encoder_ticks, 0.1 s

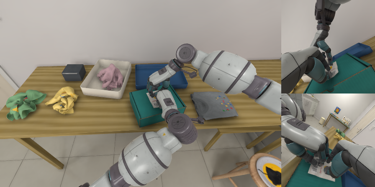R joints 82 46 -63 94 100 -70 -55, 695 -130 914, 1 5 -100, -6 100 5, 4, tips 21 40 153, 24 76 155, 9 54 93. L joints 46 2 -59 109 -48 -90 62, 649 -142 901, 57 13 -81, -79 -20 -59, 0, tips 22 -48 151, 24 -71 155, 9 -54 93. Torso joints 473. Base. Head -5 46. Camera 198 -6 1436, 70 -6 -72, -8 -100 0
2986,2567,1330,3123,3190,1257,1420,4,21,40,153,24,76,155,9,54,93,2566,2070,1380,3289,1498,1026,2750,0,22,-48,151,24,-71,155,9,-54,93,473,0,0,2048,1995,2568

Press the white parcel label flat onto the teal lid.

2988,2565,1329,3117,3191,1253,1421,5,21,40,153,23,76,155,9,54,92,2563,2072,1379,3278,1501,1030,2754,30,20,-13,156,24,-71,155,8,-54,93,472,0,0,2048,1996,2569
